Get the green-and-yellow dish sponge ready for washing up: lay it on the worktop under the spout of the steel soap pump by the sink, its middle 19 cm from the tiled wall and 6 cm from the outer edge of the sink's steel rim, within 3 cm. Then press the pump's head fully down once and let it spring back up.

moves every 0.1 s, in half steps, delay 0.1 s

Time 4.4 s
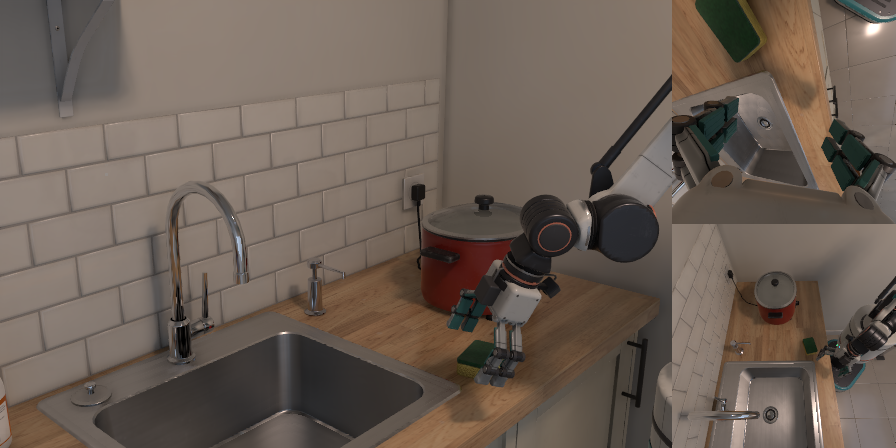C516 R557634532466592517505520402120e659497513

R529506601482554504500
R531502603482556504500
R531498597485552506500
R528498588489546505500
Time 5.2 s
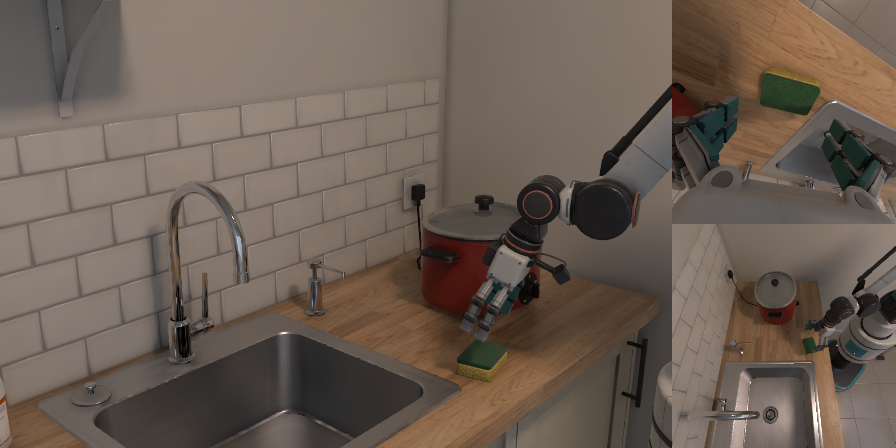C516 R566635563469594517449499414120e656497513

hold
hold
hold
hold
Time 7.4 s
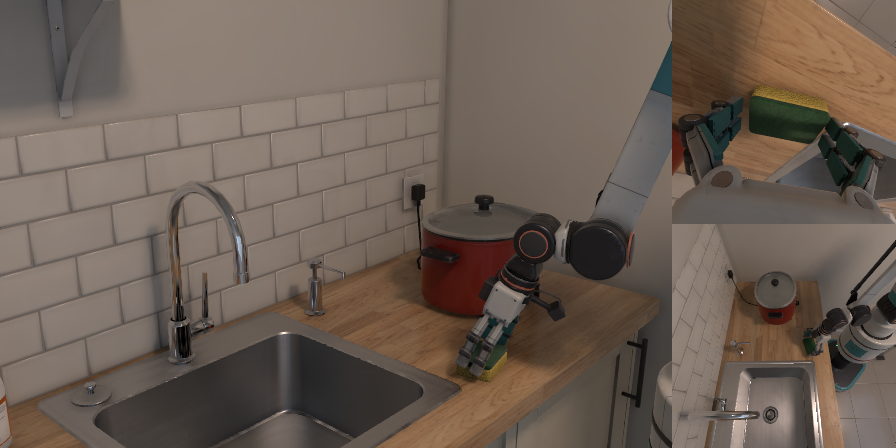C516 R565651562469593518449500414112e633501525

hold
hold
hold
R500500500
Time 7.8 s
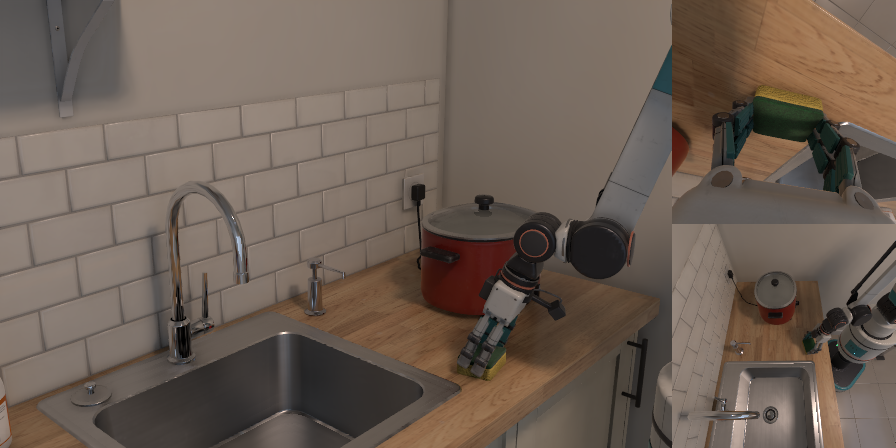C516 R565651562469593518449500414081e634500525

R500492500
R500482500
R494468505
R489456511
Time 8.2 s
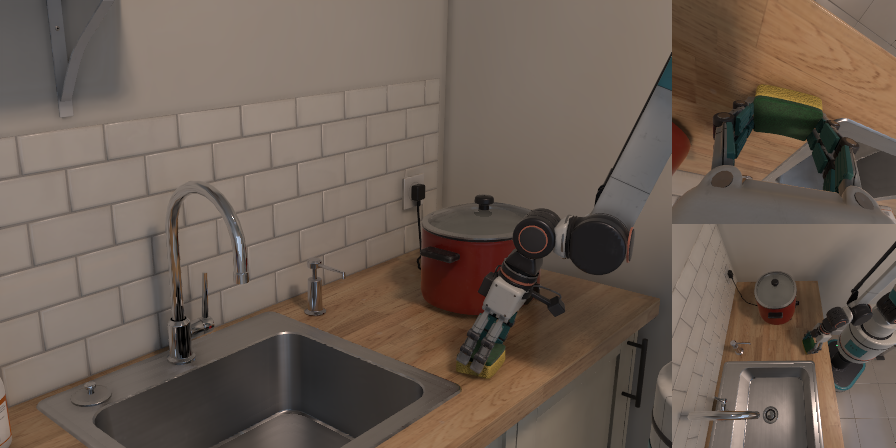C516 R564647562470593518449500414081e639499522

R480458518
R472466523
R476478521
R485488514
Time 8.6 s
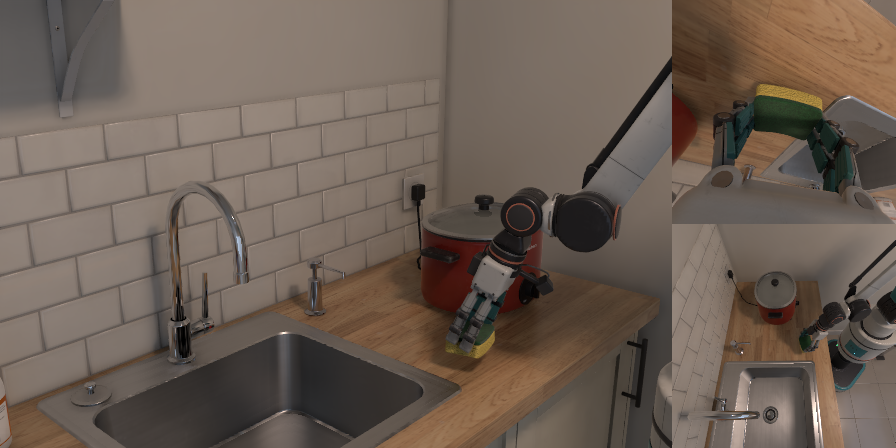C516 R559640567470594518449500414081e644498520

hold
hold
R502498500
hold
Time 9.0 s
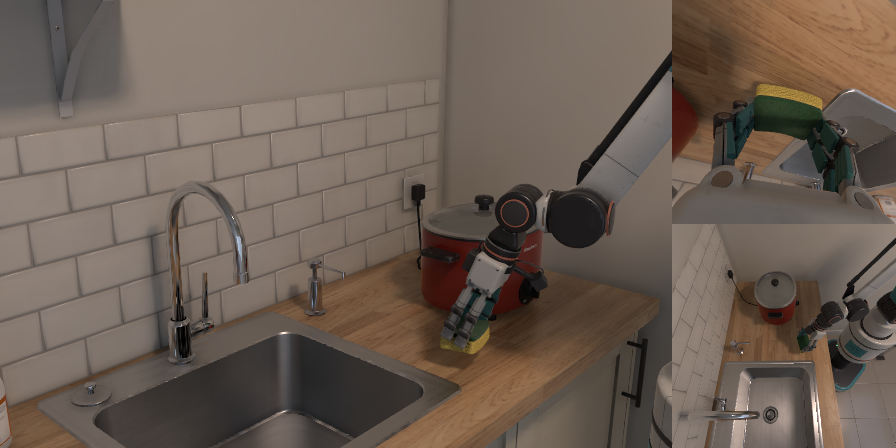C516 R558640567469593518449500414081e644498520

R498498502
R493498507
R481498514500502502500
R461498528502506502500
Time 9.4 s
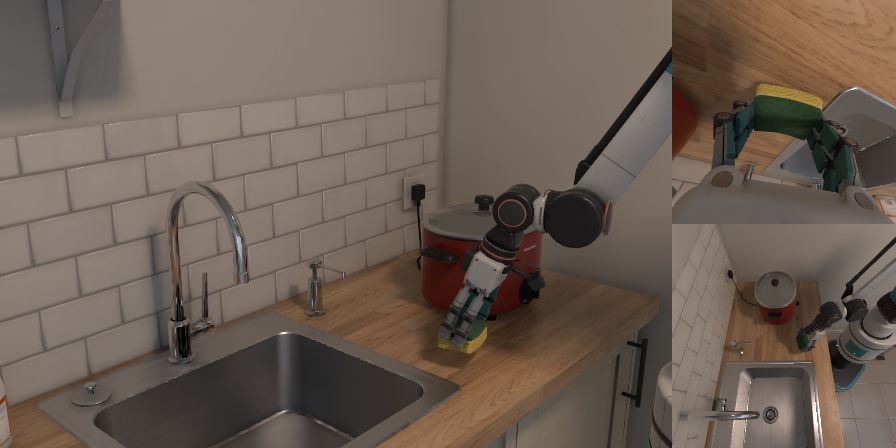C516 R556640569469593519448500415081e641499521

R444500544502508504500
R431502554503510506500
R426500558503512506500
R422500559505510506500
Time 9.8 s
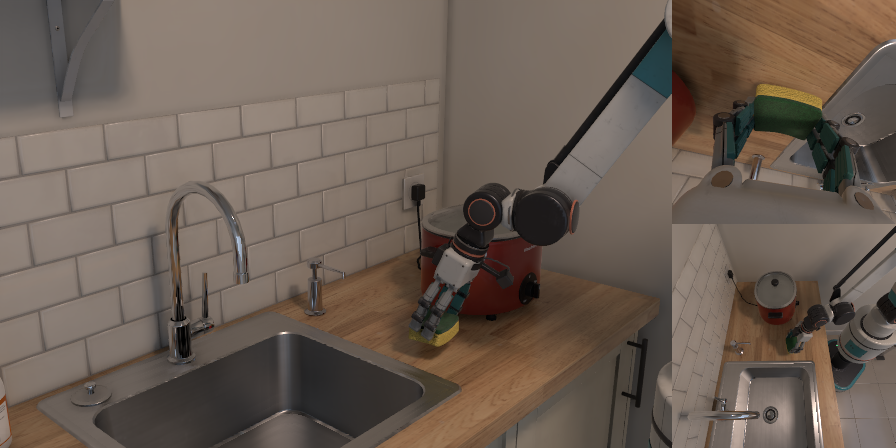C516 R538640582468592523441500419081e630502528

R422500559505510506500
R424500559505512506500
R424500559505510506500
R430506556505508506500
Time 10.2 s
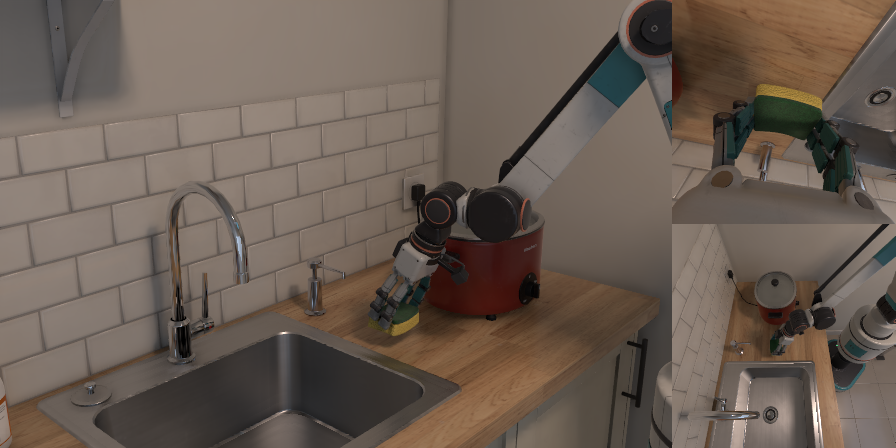C516 R523641594467590528436500424081e617508535

R437510551504508504500
R445514546502506504500
R452518541502504504500
R460522537
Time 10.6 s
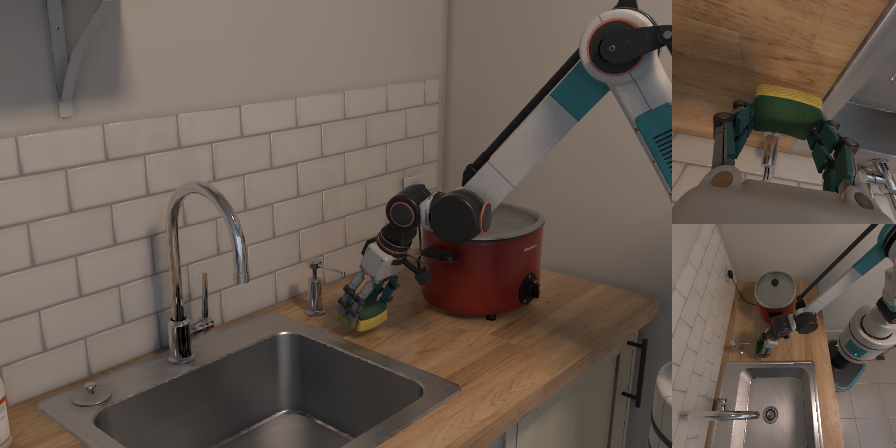C516 R509646606466589531432500427081e607515542

R463522532
R472518523
R483512514500500500527
R495504507
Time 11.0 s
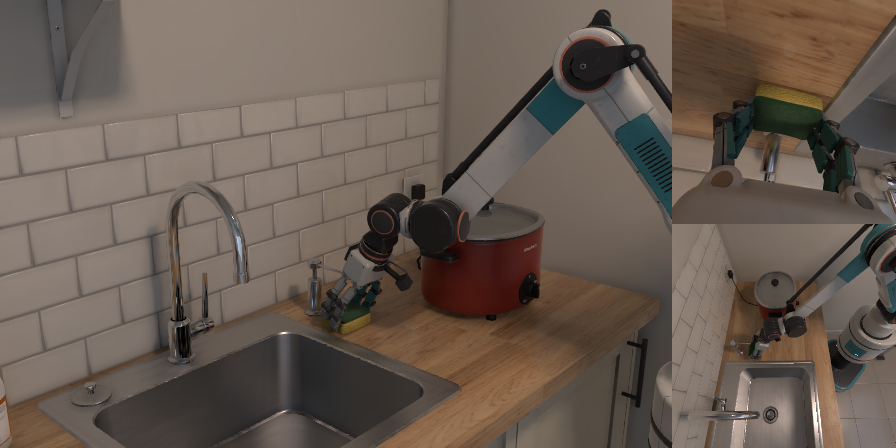C516 R503650611466589531432500427081e600520546

hold
hold
hold
hold
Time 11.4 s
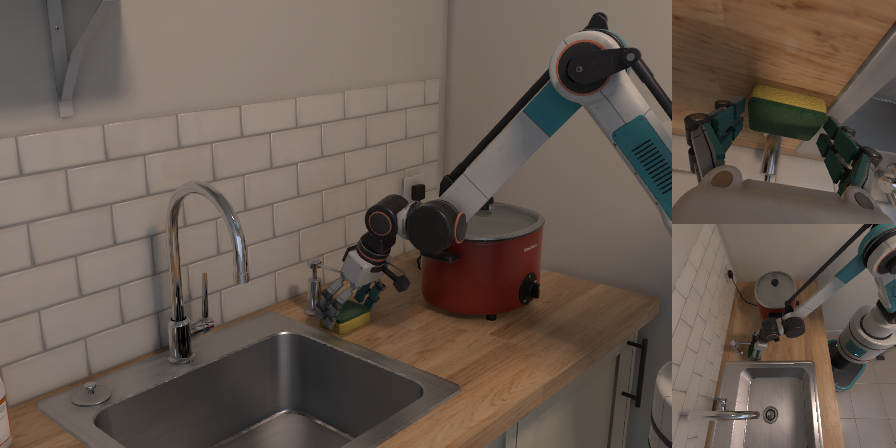C516 R503650611466589531432500427108e600521546

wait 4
R502496496
hold
hold
hold
R504484496
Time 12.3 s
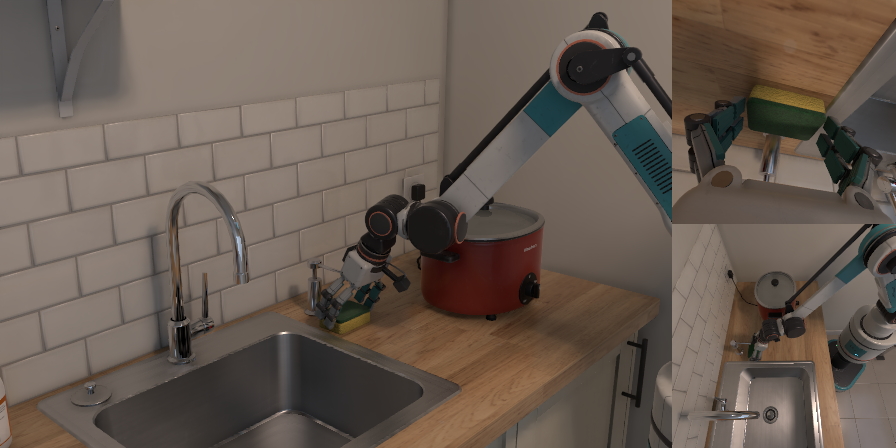C516 R503650611466589531432500427108e600521546

R507468493
R511448491
R511428491
R506412495502496502500
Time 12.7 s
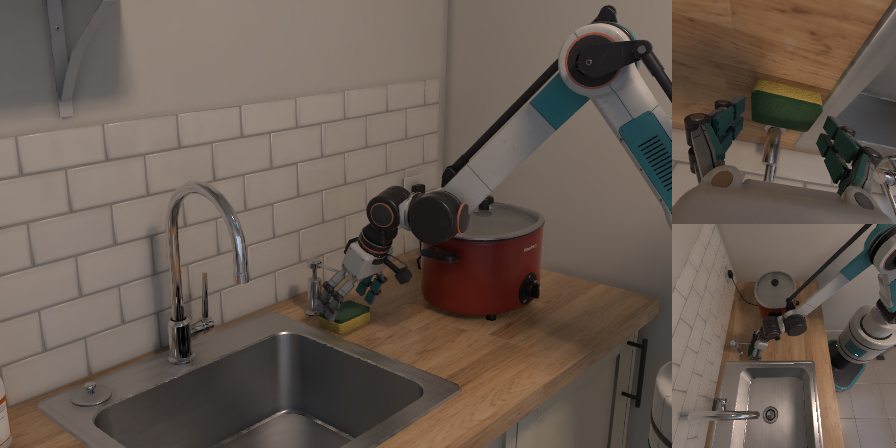C516 R504640609466589531432500427108e607515542

R498406500502494504460
R489404509502492504460
R478408520502492504460
R458432539502492504500
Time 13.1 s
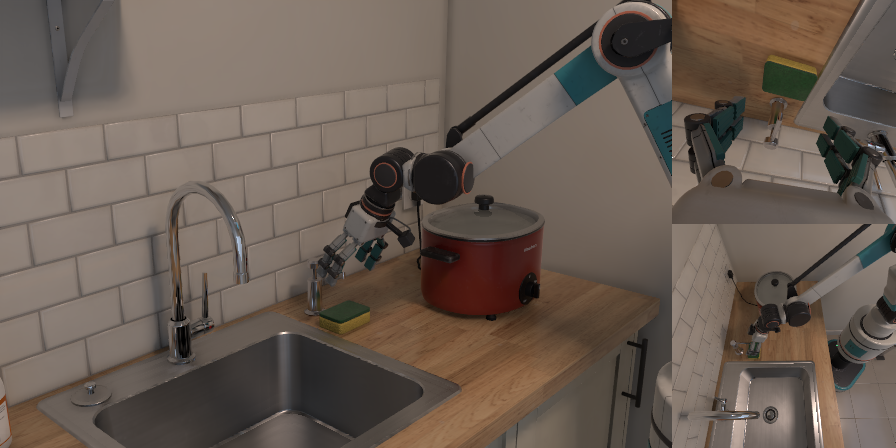C516 R502619611463588530436500423097e615509538

R441458553502494504460
R438484557502498502460
R443498552502500502460
R460502539502500502460
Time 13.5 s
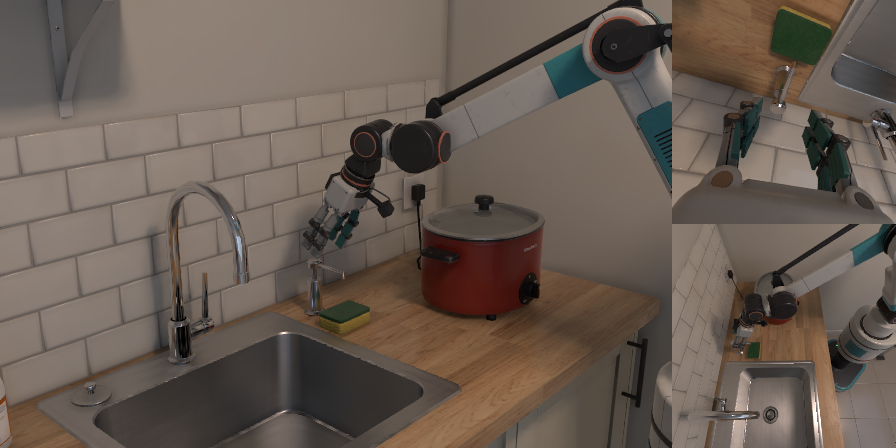C516 R490615622462587530438500422062e607516545

R478500522502500502460
R491500509500500502471
R496504502
hold
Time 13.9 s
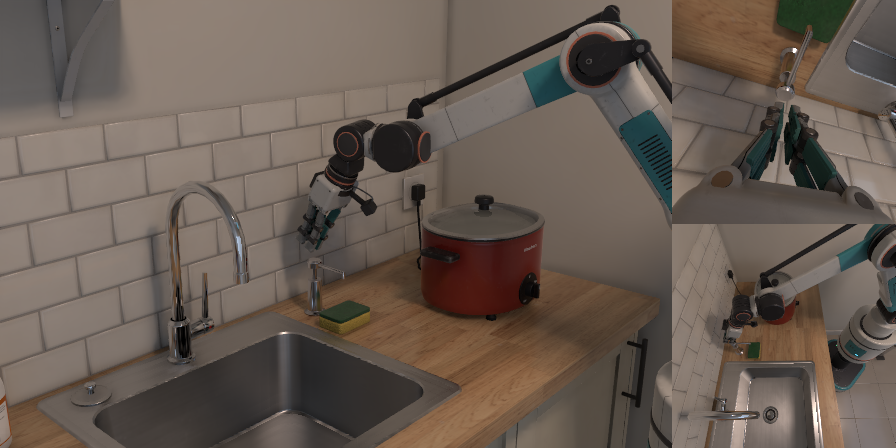C516 R485616627461587530438500422000e604518547

hold
hold
R504502502
R504510504
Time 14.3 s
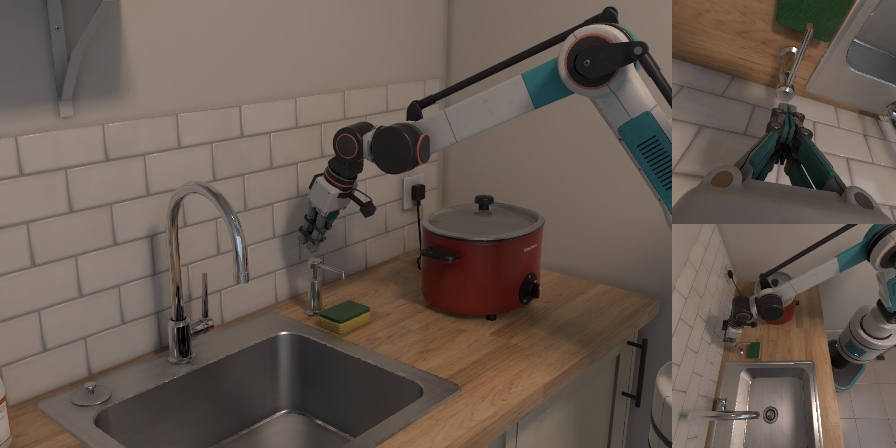C516 R485617628461587530438500422000e604519547

R505516506
R505520506
R502520502
R502520500
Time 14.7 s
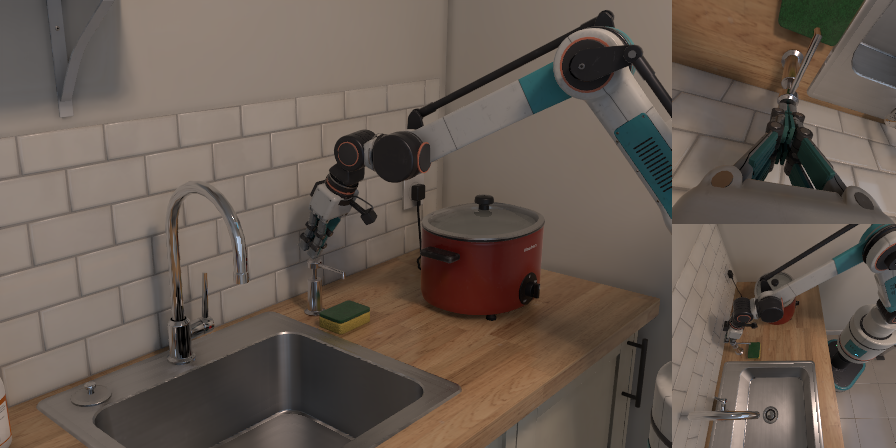C516 R486622629461587530438500422000e602520549

R502520498
R502524498
R502526498
R502528498
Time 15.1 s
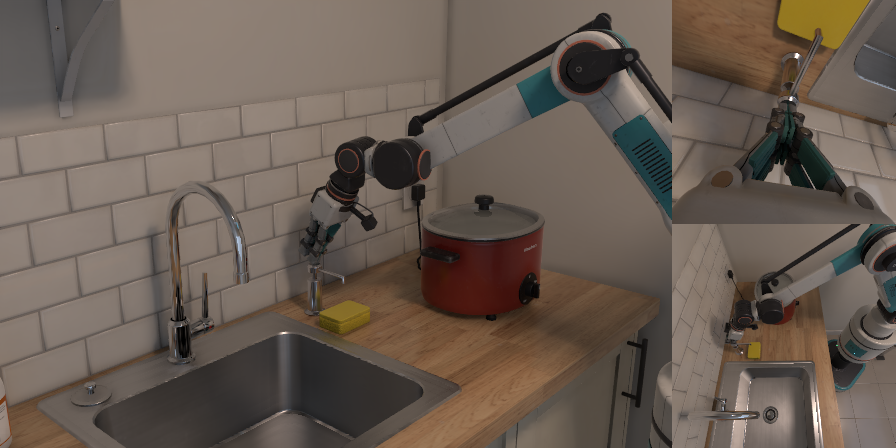C516 R486624629461587531438500422000e601521550

hold
hold
R502512498
R502502498
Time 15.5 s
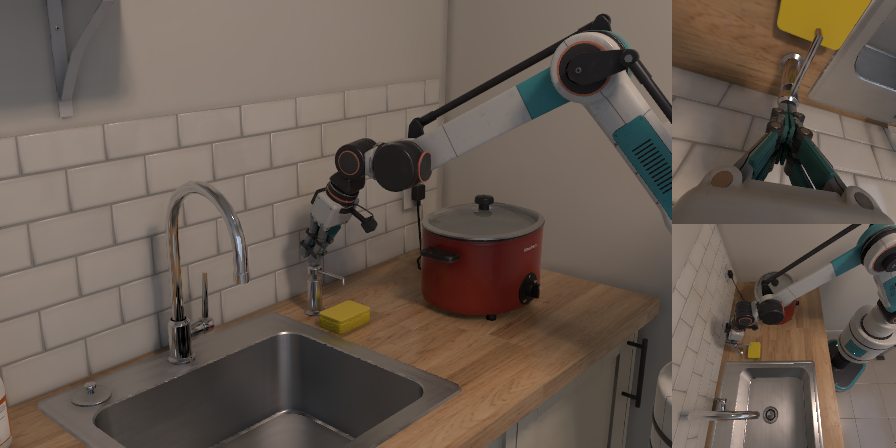C516 R486624629461587531438500422000e601521550

R502486498
R504472498500500500540
R509454493500500500540
R518436484500500500540
